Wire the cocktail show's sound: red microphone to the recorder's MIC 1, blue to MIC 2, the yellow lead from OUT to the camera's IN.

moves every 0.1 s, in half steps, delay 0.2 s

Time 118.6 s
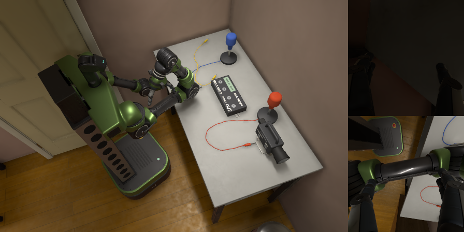C559 R459758437500600500579500561126t500425646i512574647m488574647e493783465 L504905554544588519431546444126t500575645i512426647m488426647e413842517

R498500500 L498498500
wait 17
R501496496498500500500t500501500i500499500m500499500 L497500497500502500500t500499500i500501500m500501500
R518486486489496501500t500509500i500491500m500491500 L484510490504510499500t500491500i500509500m500509500
R540474473479492503500t500512500i500488500m500488500 L468522480510520500500t500488500i500512500m500512500
R565462461468488504500t500511500i500489500m500489500 L454530470516530500500t500489500i500511500m500511500
R582456450464484505500t500510499i500490499m500490499 L447528464518538500500t500489500i500511500m500511500
R597450448459480506500t500511500i500489500m500489500 L444522461520542503500t500489500i500511500m500511500
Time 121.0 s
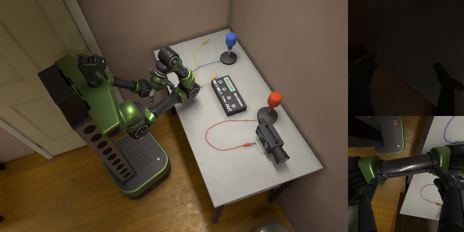C559 R461756435499600495578504562116t500433646i512566647m488566647e494783464 L502907553545588518429547448116t500568646i512434647m488434647e411845516

R608448447459478508500t500511500i500489500m500489500 L442516459519544505500t500489500i500511500m500511500
R616450448461476509500t500512500i500488500m500488500 L440510458519544505500t500489500i500511500m500511500
R620454449463474509500t500511497i500489496m500489496 L440508458519544505500t500489498i500511497m500511497
R623460452467474510500t500511493i500489492m500489492 L438502458519544507500t500489493i500511492m500511492
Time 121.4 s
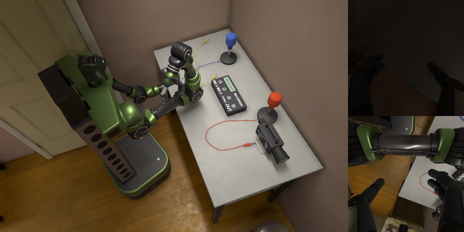C559 R477748426496596473571522567090t500446646i512553647m488553647e498783458 L493911547548586517419551472090t500554646i512447647m488447647e401853509

R625466455470472513500t500512486i500487485m500487485 L438498458518544509500t500488488i500512487m500512487
R629474456474472514500t500512486i500488487m500488487 L438494458518544509500t500488486i500512487m500512487
R632482459476470515500t500511491i500489492m500489492 L439492456518544511500t500489490i500511491m500511491
R633492461480470514500t500511496i500490497m500490497 L439488456518544511500t500489495i500511496m500511496
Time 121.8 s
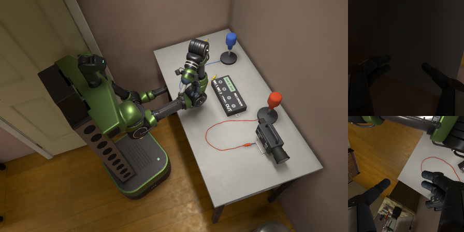C559 R501740416495588452556542571055t500463636i512534636m488534636e504784449 L482912538549586513413549503056t500538637i512464637m488464637e387861501

R633502461484470515500t500510499i500494499m500494499 L439486456516544512500t500490498i500509499m500509499
R631512461488470516500t500506499i500494499m500494499 L437484455516544512500t500494499
R631520463492470516500t500502499i500498499m500498499 L439482454516544512500t500498499i500501499m500501499
R629532464496470517500t500506497i500495498m500495498 L439478454516544512500t500495498i500503499m500503499
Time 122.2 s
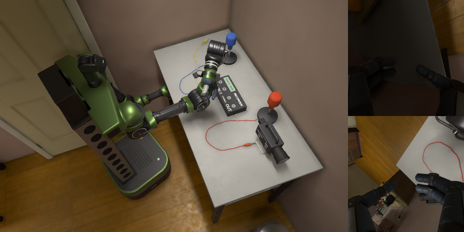C559 R521739410495582443542554573034t500474630i512525631m488525631e507784444 L473910532547588510414543527034t500526630i512475631m488475631e379864497

R627540464498472518500t500502499i500499500m500499500 L439478454515544514500t500498500i500502500m500502500
R621552462502472517500t500506498i500497499m500497499 L439476454515544514500t500497499i500503499m500503499
R616560463506472518500t500498501i500501501m500501501 L440476452517544515500t500494497i500505498m500505498
R606566465510474517500t500502500i500498500m500498500 L440474450517544515500t500500501i500501500m500501500
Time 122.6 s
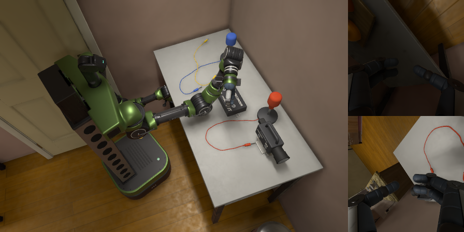C559 R543744403496579439523560576024t500480628i512521629m488521629e510785436 L462907524542590507422533553025t500521629i512479630m488479630e369866493

R593568467510478517500t500497502i500500501m500500501 L438474450517544516500i500499501m500499501
R575564473511482515500 L438472452515544516500
R557554479510486511500t500498501 L437472453515542516500
R534534488507490506500 L437472455517542515500t500501500
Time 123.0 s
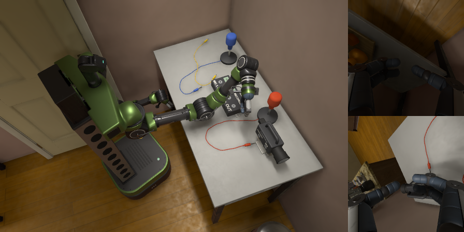C559 R562754397495581442505559581023t500480628i512520630m488520630e512786429 L452903515535593506436520574022t500520629i512481630m488481630e360867491

L440474458517540515500
L456482470512528509500
L477490486
hold
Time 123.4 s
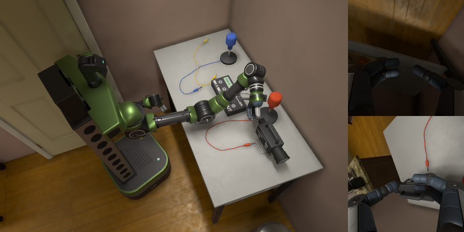C559 R570762394494583445497555583025t500478629i512520630m488520630e513786425 L441898507528596507455507589024t500521630i512480631m488480631e350867491

hold
hold
hold
hold
hold
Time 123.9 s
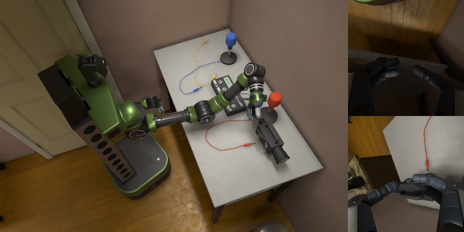C559 R570762395494583445496555583025t500478629i512520630m488520630e513786425 L439897506527596507461504592025t500522630i512480631m488480631e348867491

R494496500
hold
hold
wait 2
R496494499 L498496500
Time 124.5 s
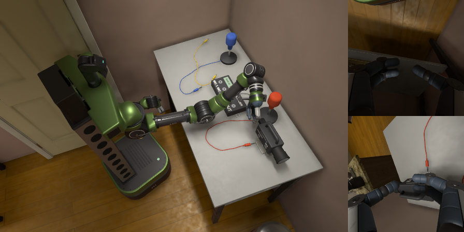C559 R570762395494583445496555583025t500478629i512520630m488520630e513786425 L439897506527596507461504592025t500522630i512480631m488480631e348867491

R496488499e500488500 L498490500e502492500
R496480501e500480500 L498482500e502482500
R498470501e500470500 L498472500e502472500
R498464501e500464500 L498464500e502464500
R498454501e500456500 L498456500e502456500
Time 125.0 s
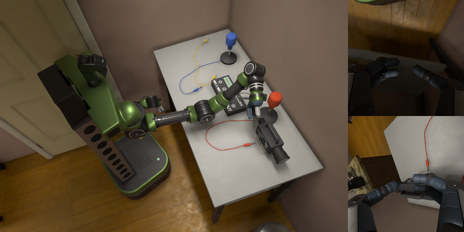C559 R569760394494583445496555583025t500478629i512520630m488520630e513785425 L439895506527596507461504592025t500522630i512480631m488480631e348866491

R496446499e500448500 L498448500e502450499
R496438499e500440500 L498440501e504448499
R496434499e502436500 L498436501e506448500
R496438501e502440500 L500440502e504448499
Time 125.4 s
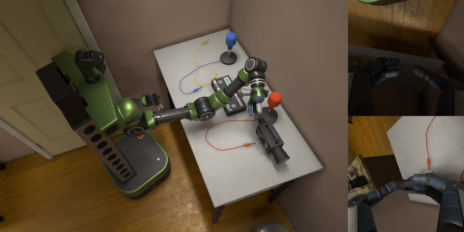C559 R570751394494583445496555583025t500478629i512520630m488520630e513776425 L439886506527596507461504592025t500522630i512480631m488480631e348856491

R496442501e500442500 L500444500e504448499
R498446501e500446500 L498446500e502448499
R498446501e500446500 L498446500e502448500
R498444501e500446500 L498446500e502448500
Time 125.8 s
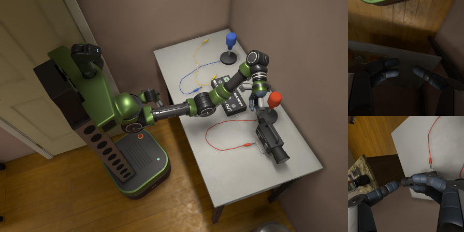C559 R569742395494583445496555583025t500478629i512520630m488520630e513768425 L439877506527596507461504592025t500522630i512480631m488480631e348850491

R496446501e500448500 L498448500e502448500
R496446499e500446500 L498448500e502448499
R496448499e500448500 L498450500e502448500
R496448499e500448500 L498450501e502448500
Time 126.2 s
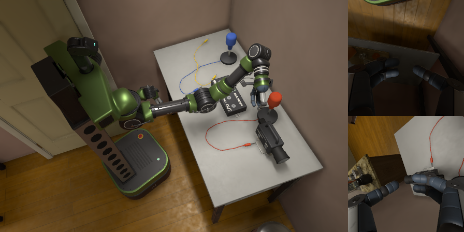C559 R570733395494583445496555583025t500478629i512520630m488520630e513759425 L439868506527596507461504592025t500522630i512480631m488480631e348841491

R496446501e500446500 L498446501e502448499
R496446501e500446500 L498446501e502448499
R496446501e500446500 L498446500e502448499
R496446501e500446500 L498450500e502448500
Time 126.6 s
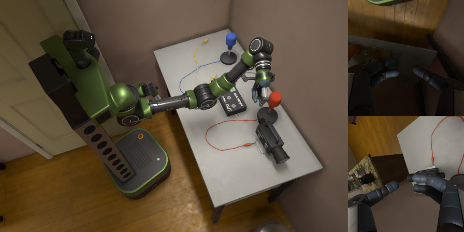C559 R570723394494583445496555583025t500478629i512520630m488520630e513748425 L439858506527596507461504592025t500522630i512480631m488480631e348830491

R496448501e500448500 L498450500e502448500
R496444501e500444500 L498446500e502448499
R496444499e500444500 L498446500e502448499
R496446499e500446500 L498446500e502448499
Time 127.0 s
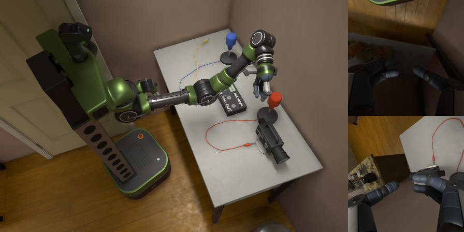C559 R570714395494583445496555583025t500478629i512520630m488520630e513739425 L439850506527596507461504592025t500522630i512480631m488480631e348821491

R496448499e500448500 L498450501e502448500
R498446501e500446500 L498448501e502448499
R498446501e500446500 L498448501e502448499
R496444501e500444500 L498446500e504448499
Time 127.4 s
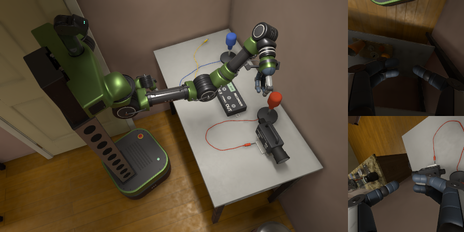C559 R570707394494583445496555583025t500478629i512520630m488520630e513733425 L439842506527596507461504592025t500522630i512480631m488480631e348814491

R496444501e500446500 L498446500e504448499
R496448501e500448500 L498448500e502448500
R496446501e500446500 L498446501e502448499
R496446501e500446500 L498448501e502448499
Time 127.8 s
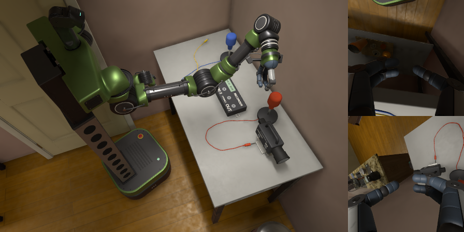C559 R570697395494583445496555583025t500478629i512520630m488520630e513723425 L439833506527596507461504592025t500522630i512480631m488480631e348805491

R496446501e500446500 L498448501e502448500
R496446499e500446500 L498450500e502448500
R496446499e500446500 L498448500e502448500
R496446499e500446500 L498446500e502448499
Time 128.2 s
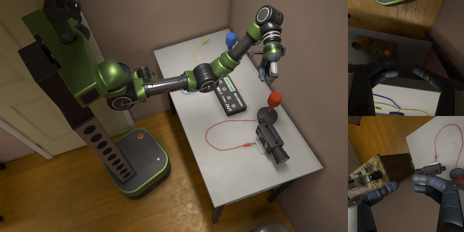C559 R570689395494583445496555583025t500478629i512520630m488520630e513715425 L439824506527596507461504592025t500522630i512480631m488480631e348797491

R496446501e500446500 L496446499e502448499
R496446501e500446502 L496448499e502448499
R496450501e500448502 L498452501e502448500
R496456501e500454500 L498458501e500448500
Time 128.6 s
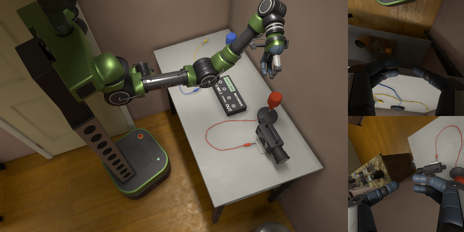C559 R570679394494583445496555583025t500478629i512520630m488520630e513704425 L439814506527596507461504592025t500522630i512480631m488480631e348785491

R496464501e498464500 L498466501e500454500
R496474501 L496476499e500468500
R496484501 L498484500e502482500
hold
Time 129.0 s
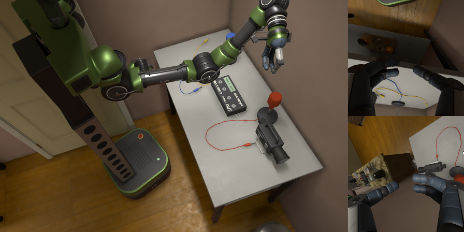C559 R570673395494583445496555583025t500478629i512520630m488520630e513697425 L439808506527596507461504592025t500522630i512480631m488480631e348777491

L498496501
hold
hold
R496514499502500500500
R497536497502498500500
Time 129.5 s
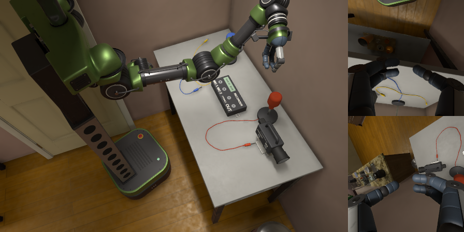C559 R570672395494583445496555583025t500478629i512520630m488520630e513697425 L439807506527596507461504592025t500522630i512480631m488480631e348777491

R499566496504496499500
R501584494504494499500 L498498500
R503604495506494500500
R501616494508494500500
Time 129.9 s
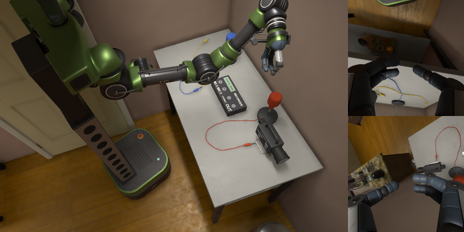C559 R570679394495584446495554584025t500478629i512520630m488520630e512704424 L439807506527596507461504592025t500522630i512480631m488480631e348777491

R501626494511492499500
R500628492511492499500
R500630492511492499500
R500630492511492499500
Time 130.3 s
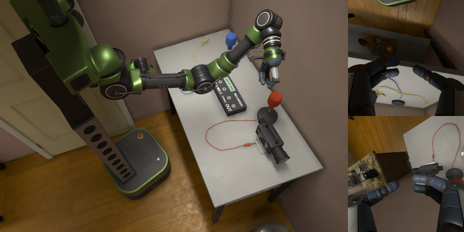C559 R571697393497586449492550586025t500478629i512520630m488520630e509716423 L439807506527596507461504592025t500522630i512480631m488480631e348777491

R500630494513492499500
R500630494513492499500
R498630493515492500500
R498630493515492500500
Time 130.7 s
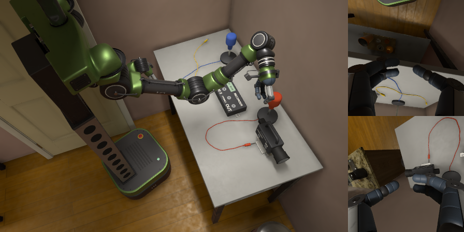C559 R572722392500590456488544589025t500478629i512520630m488520630e501733418 L439807506527596507461504592025t500522630i512480631m488480631e348777491

R496630493516492502500
R497630495516492502500
R495630495518494500500
R495630495518494500500
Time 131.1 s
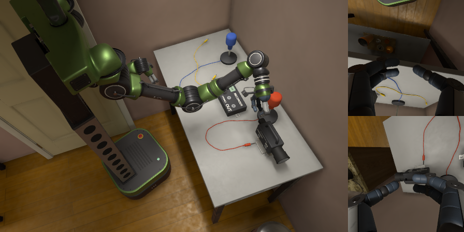C559 R572745391502593464483536592025t500478629i512520630m488520630e493744414 L439807506527596507461504592025t500522630i512480631m488480631e348777491

R495630495520496501500
R493630496520496501500
R493630496522498501500
R490630498522500501500
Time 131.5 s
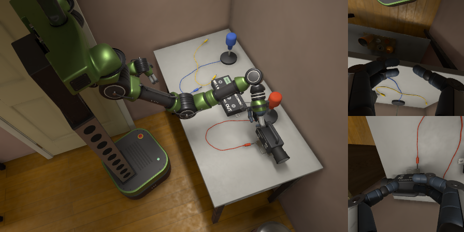C559 R572765390502596472480527594025t500478629i512520630m488520630e488750412 L439807506527596507461504592025t500522630i512480631m488480631e348777491

R490626498525502500500
R488624497525502500500
R488614497523502499500
R488602497518502500500
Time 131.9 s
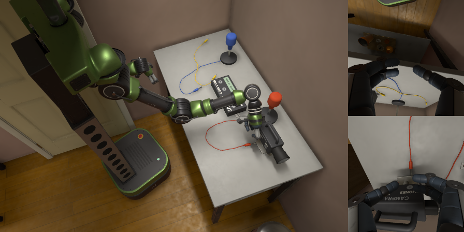C559 R571788390501599485480515597025t500478629i512520630m488520630e483755408 L439807506527596507461504592025t500522630i512480631m488480631e348777491

R490584498515504500500
R492568498510502500500
R494540499508502500500
R496518499
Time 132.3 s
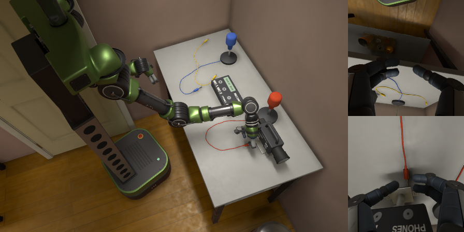C559 R569808390500600498481502598025t500478629i512520630m488520630e480758405 L439807506527596507461504592025t500522630i512480631m488480631e348777491

hold
hold
hold
hold
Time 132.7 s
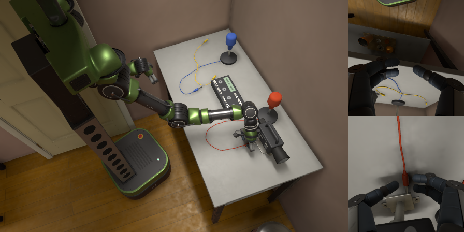C559 R569812389500600501482499598025t500478629i512520630m488520630e480758404 L439807506527596507461504592025t500522630i512480631m488480631e348777491

hold
R498518500498500500500
R499536498
R499544498
R500536498
R498524500
R498516501
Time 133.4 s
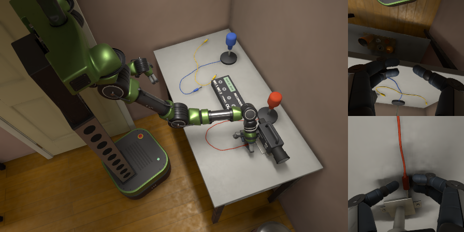C559 R569817389500600500482500598025t500478629i512520630m488520630e480758404 L439807506527596507461504592025t500522630i512480631m488480631e348777491

hold
hold
hold
Rt500504500i500496500m500496500
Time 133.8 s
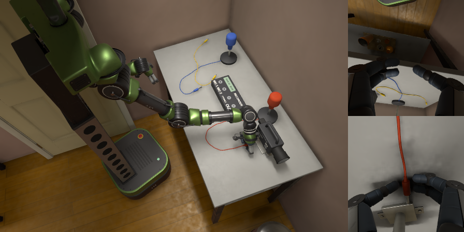C559 R570821389500600500482500598025t500478629i512520630m488520630e480757404 L439807506527596507461504592025t500522630i512480631m488480631e348777491

Ri500495500m500495500
Rt500504500
Rt500504501i500495500m500495500
Rt500504501i500495500m500495500
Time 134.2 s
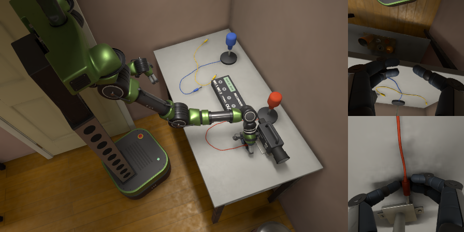C559 R570821389500600500482500598018t500481629i512517630m488517630e480757404 L439807506527596507461504592025t500522630i512480631m488480631e348777491

Rt500504501i500495500m500495500
Rt500502500i500495500m500498500
Rt500499500i500495500m500501500
Rt500502499i500499499m500498499
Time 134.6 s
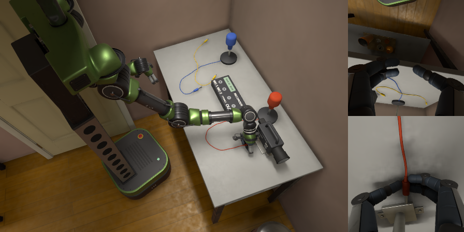C559 R570821389500600500482500598010t500485629i512512631m488513631e480757404 L439807506527596507461504592025t500522630i512480631m488480631e348777491

Rt500506497i500498498m500495497
Rt500509495i500496496m500492496
Rt500510495i500494496m500492496
Ri500494497
